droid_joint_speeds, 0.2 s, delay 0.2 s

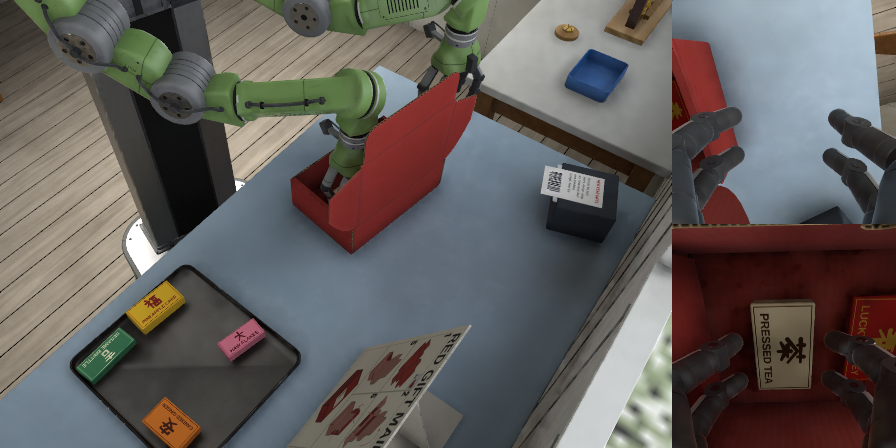R joints -45 29 15 60 133 130 79, 455 179 46, 0 0 -100, -16 99 0, 64, tips 18 -40 147, 18 40 147, -18 40 147, -18 -40 147. L joints 36 -14 71 58 114 154 -11, 415 440 127, 0 0 -100, 0 100 0, 68, tips 19 42 147, 18 -41 147, -18 -42 147, -18 42 147. Torso joints 700. Base. Camera 1072 -293 976, -49 34 -80, 56 83 1

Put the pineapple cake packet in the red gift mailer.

[0.35, -0.91, 1.14, 0.15, -0.84, 0.99, -1.19, 0.53, 0.000, 0.016, 0.000, 0.000, -0.016, 0.000, 0.000, -0.016, 0.000, 0.000, 0.016, 0.000, -0.01, -0.01, 0.01, 0.00, -0.01, 0.00, 0.00, 0.46, 0.000, 0.000, 0.000, 0.000, 0.000, 0.000, 0.000, 0.000, 0.000, 0.000, 0.000, 0.000, 0.000, 0.000, 0.000, 0.00]
